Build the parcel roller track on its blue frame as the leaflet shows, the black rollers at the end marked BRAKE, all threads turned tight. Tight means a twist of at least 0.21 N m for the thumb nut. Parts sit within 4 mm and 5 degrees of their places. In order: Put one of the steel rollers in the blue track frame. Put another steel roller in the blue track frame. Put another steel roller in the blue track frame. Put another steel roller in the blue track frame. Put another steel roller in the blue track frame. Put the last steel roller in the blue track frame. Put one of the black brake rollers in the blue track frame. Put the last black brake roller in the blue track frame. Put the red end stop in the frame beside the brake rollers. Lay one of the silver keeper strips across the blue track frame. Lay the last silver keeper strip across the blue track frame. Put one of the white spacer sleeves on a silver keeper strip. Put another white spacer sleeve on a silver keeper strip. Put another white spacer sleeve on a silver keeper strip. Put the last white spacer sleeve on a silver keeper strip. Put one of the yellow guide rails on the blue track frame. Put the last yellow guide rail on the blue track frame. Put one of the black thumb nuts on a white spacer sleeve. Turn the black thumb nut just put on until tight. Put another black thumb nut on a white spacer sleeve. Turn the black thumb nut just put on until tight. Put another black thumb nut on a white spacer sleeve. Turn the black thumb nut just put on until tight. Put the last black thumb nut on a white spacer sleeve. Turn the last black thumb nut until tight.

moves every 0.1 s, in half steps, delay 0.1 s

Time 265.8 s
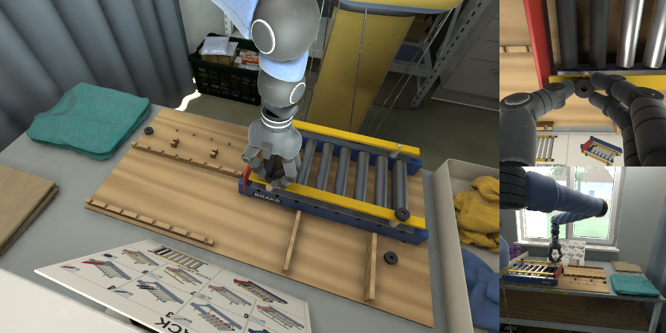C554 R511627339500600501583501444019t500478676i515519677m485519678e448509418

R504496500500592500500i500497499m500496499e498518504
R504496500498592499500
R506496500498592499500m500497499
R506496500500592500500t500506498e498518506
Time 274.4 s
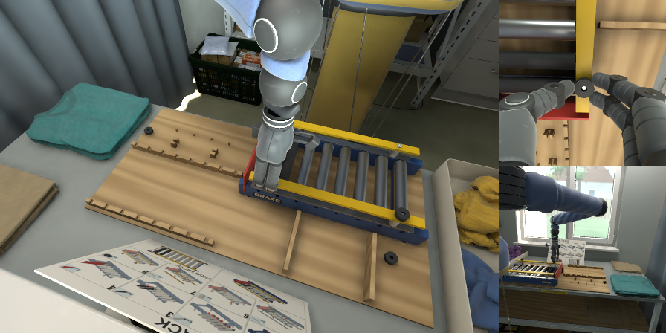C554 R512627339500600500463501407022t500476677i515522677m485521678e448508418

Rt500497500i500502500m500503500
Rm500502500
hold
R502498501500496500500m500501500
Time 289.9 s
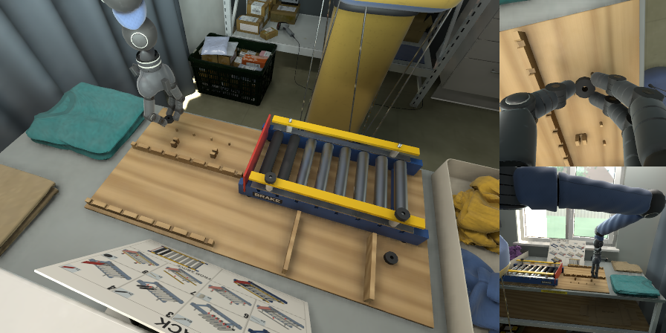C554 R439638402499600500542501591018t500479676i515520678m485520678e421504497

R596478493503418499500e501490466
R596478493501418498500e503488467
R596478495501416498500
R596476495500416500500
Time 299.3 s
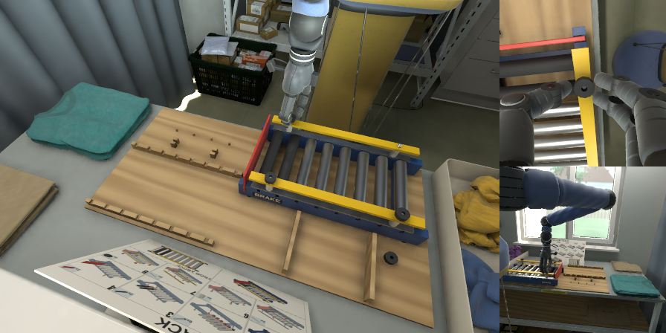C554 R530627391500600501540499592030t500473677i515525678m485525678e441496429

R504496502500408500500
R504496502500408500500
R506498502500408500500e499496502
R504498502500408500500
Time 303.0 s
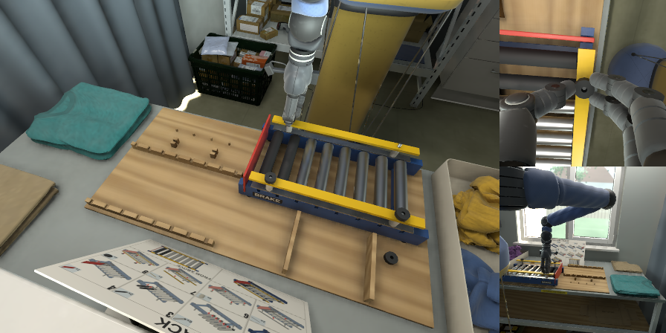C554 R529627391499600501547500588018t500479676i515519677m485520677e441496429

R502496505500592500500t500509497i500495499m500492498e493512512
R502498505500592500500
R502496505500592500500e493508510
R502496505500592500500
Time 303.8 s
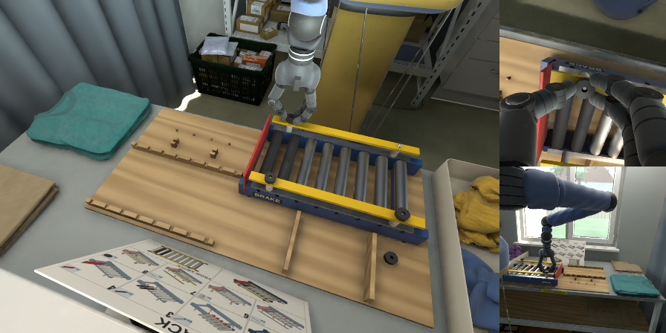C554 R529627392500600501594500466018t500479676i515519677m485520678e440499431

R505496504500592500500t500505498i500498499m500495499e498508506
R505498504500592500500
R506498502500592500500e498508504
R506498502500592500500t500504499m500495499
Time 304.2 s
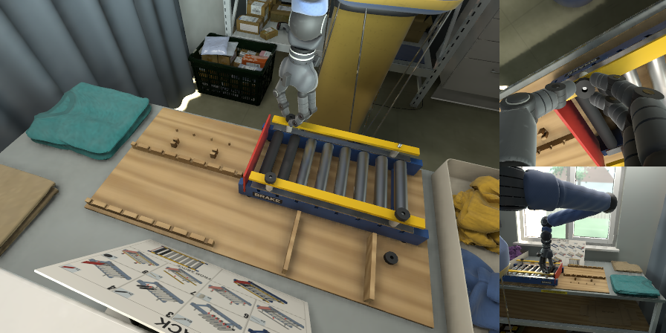C554 R530627393500600501549501413018t500479676i515519677m485521678e440501431

R504498502500588500500t500502500i500499500m500498500
R504498502500582500500t500499500i500501500m500501500e496508505
R504498502500556500500t500498500i500502500m500502500
Rt500497500i500503500m500503500
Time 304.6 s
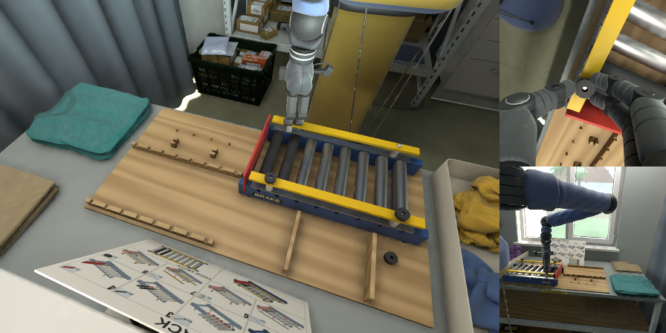C554 R530627393500600501496501400020t500478677i515520677m485522679e439502431

Rt500496500i500504500m500504500
R502496501
hold
R502496501499472502500t500499500i500502501
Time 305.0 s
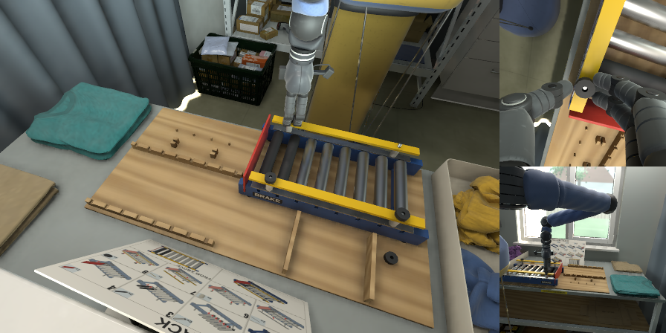C554 R530627393500600501492501400028t500474677i515524677m485526679e439502431

R501496498500436500500t500499500e498494504
R501496498500416500500
R500498500500410500500i500501500
R501498503502410501500e499494502
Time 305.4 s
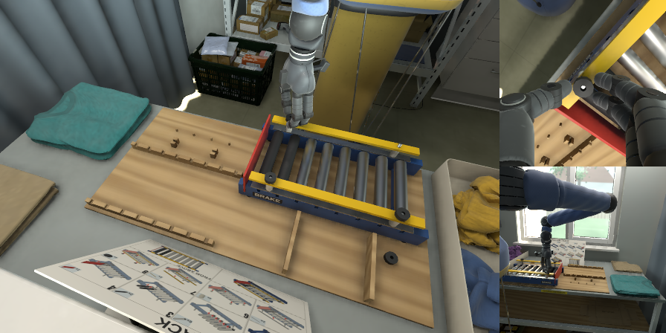C554 R530627392500600501548501412030t500473677i515525678m485526679e439501431

R502498501502408501500
R503496499500408500500e499492502
R503496499500408500500
R502498501500408500500
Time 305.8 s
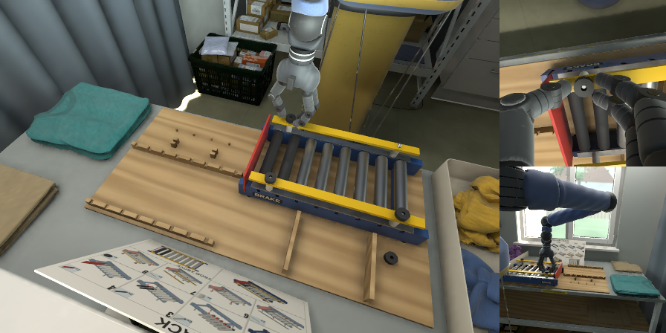C554 R529627392500600501594501465030t500473677i515526678m485526679e440499430

R502500501500408500500e498498504
R503496499500408500500
R503496499500408500500e499492502
R503498499500408500500
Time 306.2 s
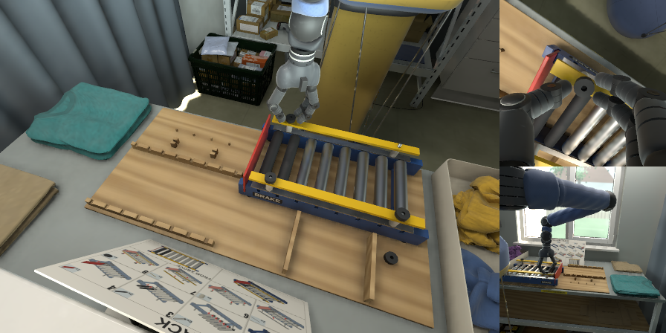C554 R529627392500600501596500527030t500473677i515526678m485526679e440498430

R504498500500408500500e499496502
R504498502500408500500
R502496501500408500500e498494504
R503496499500408500500
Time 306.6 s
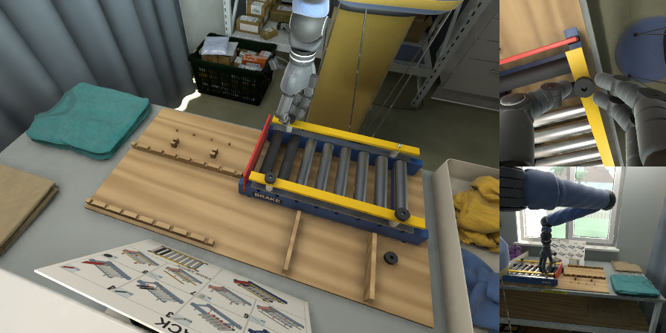C554 R530627391500600501548499588030t500473677i515526678m485526679e441496429

R504498500500408500500e500492500
R506498502500408500500
R506496502500408500500e499494502
R506498502500408500500
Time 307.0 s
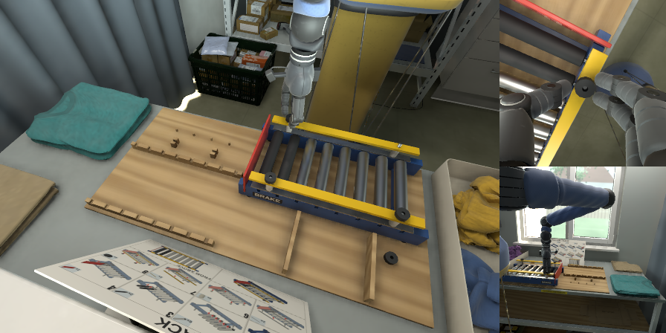C554 R530627391500600501487499599030t500473677i515526678m485526679e442494428

R504498502500408500500e499494502
R504498502500408500500
R504496502500410500500e499492502
R503496503500410500500
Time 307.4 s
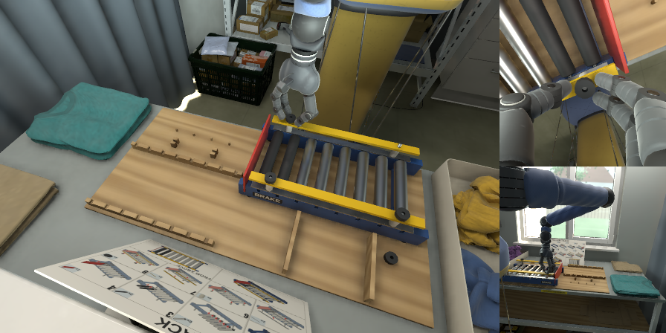C554 R530627391499600501420499560030t500473677i515526678m485526679e443492426

R503498503500408500500e498494504
R503498503500408500500
R504496502500408500500e498492504
R503496503500408500500
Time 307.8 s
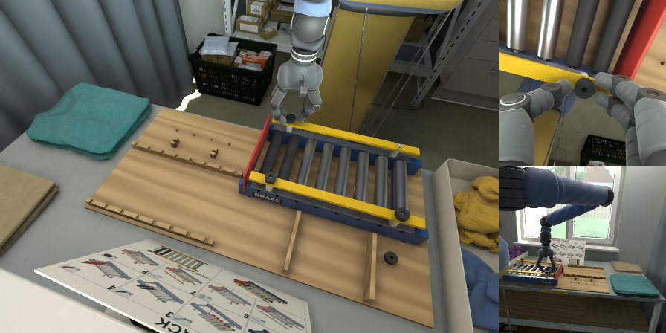C554 R530627391499600501400499502030t500473677i515526678m485526679e443491426

R503498503500410500500
R503498503500414500500e498492504
R501498503502428501500t500505500i500495500m500494499
R502496501502462501500
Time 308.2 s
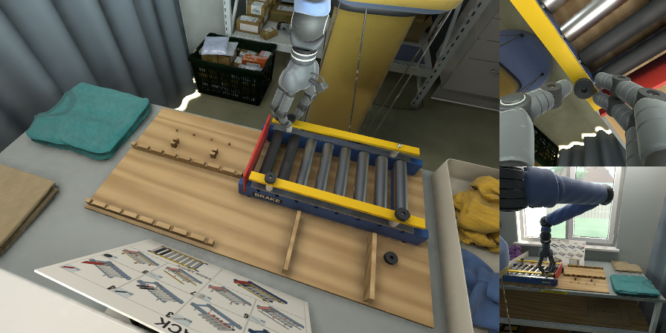C554 R530627392499600501424500435029t500474677i515525678m485525678e444488425

Rt500505500i500495500
Rt500504499i500498499m500497499
Rt500509497i500495498m500494498
Rt500510496i500494498m500493498
R502498501500514500500t500510496i500494498m500492498
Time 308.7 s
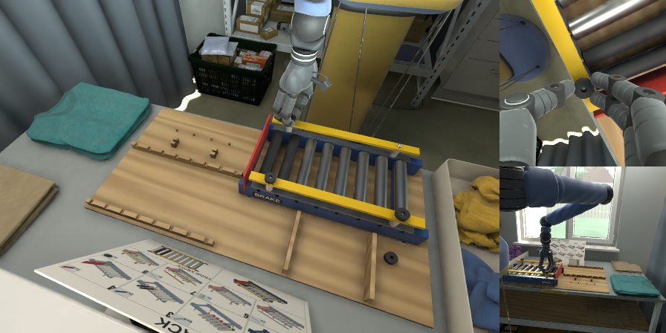C554 R530627392499600501427500432019t500478676i515519677m485521678e444488425

R502498501498546499500t500510496m500492498
R502496501498574499500m500492498e493508512
R503496499500588500500
R501496498500592500500i500496499m500493498
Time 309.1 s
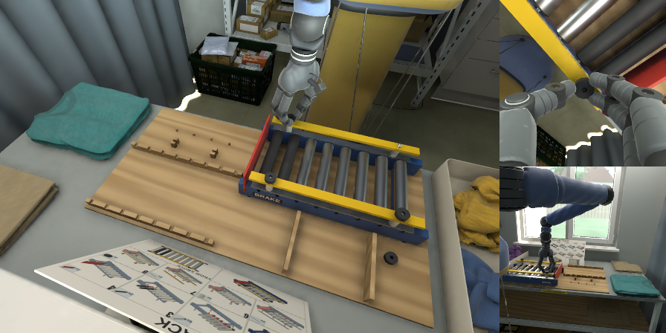C554 R530627392500600501406500466017t500479676i515518677m485520678e444490426

R500496500500592500500t500509497e493510510
R500498500499592502500i500497499m500494498
R500498500499592502500t500508497
R500496500500592500500e490508513
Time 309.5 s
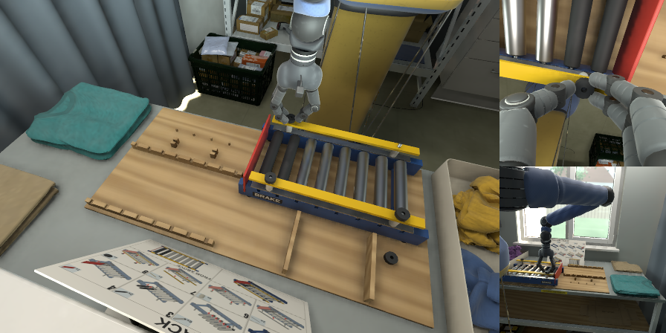C554 R530627391499600501407499536017t500479676i515518677m485520678e443492427

R499498502500592500500i500498499m500495498
R499498502499592502500t500507498
R501496503499592502500i500498500e494510508
R501496503500592500500t500508497m500494498
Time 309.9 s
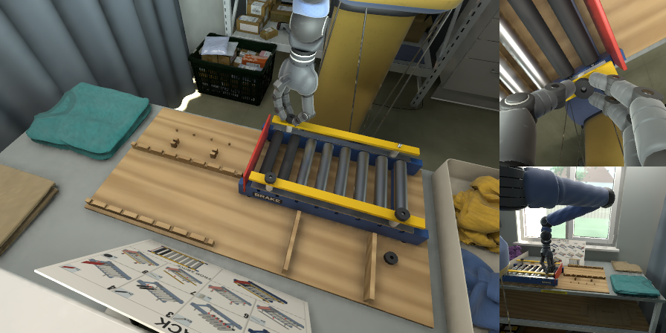C554 R530627391499600501453499588018t500478676i515518677m485520677e442494428

R501498503500592500500e493510510
R501498503499592502500
R501498503499592502500e492504509
R501498503500592500500t500507498m500495499
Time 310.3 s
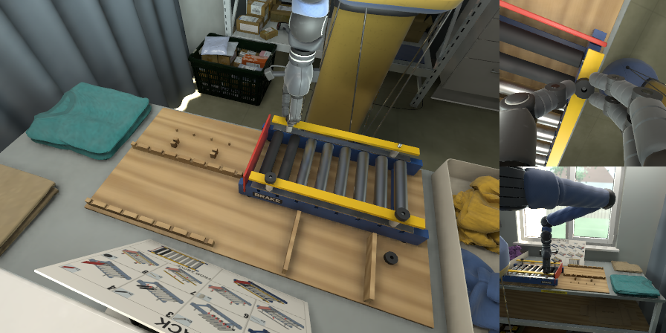C554 R529627391499600501522499598018t500479676i515518677m485520677e441495429

R500496504500592500500
R500496504499592502500t500506498e493510510
R503498503499592502500
R503498503500592500500t500505498i500498499m500495498e493506510
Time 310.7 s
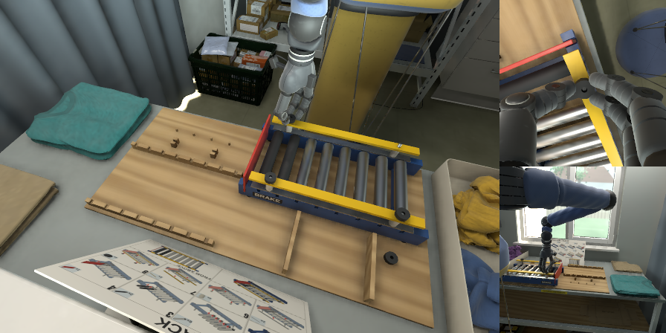C554 R529627392499600501581500559018t500479676i515518677m485520678e441497430

R503498503500592500500i500499499
R503498503499592502500t500504499m500496499
R503498503499592502500e494510508
R505496504500592500500t500506498i500497499m500494498
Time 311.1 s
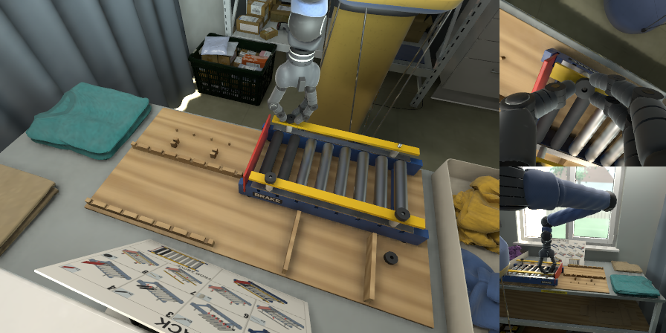C554 R529627392499600501600501492018t500479676i515519677m485521678e440499430

R506498502500592500500
R504498502497592501500i500496499
R504498502497592501500
R504498502500592500500e498498504
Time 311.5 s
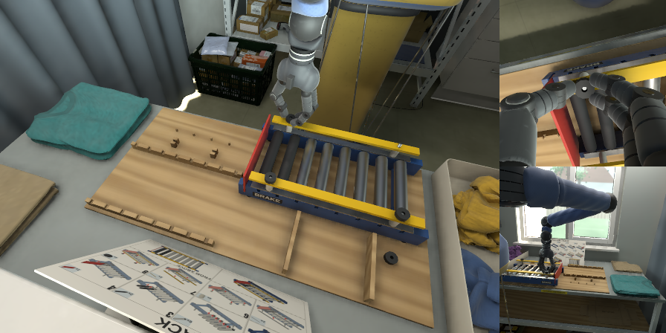C554 R530627393499600501570501429018t500479676i515518677m485520678e439502431

R504498502500592500500t500505499m500495499
R504498500500590500500t500502500i500499500m500498500e498506506
R504498502500584500500t500499500i500501500m500501500
R502498501500554500500t500498500i500502500m500502500
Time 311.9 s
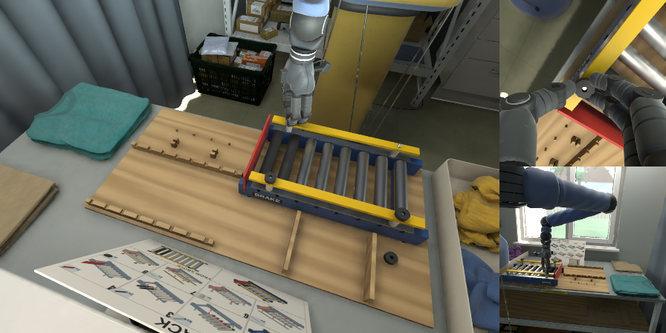C554 R530627393500600501516501401018t500479677i515518677m485521678e440502431

R502498501500520500500t500497500i500503500m500503500
Rt500497500i500504500m500504500
Rm500503500
R504498502500498500500i500503500
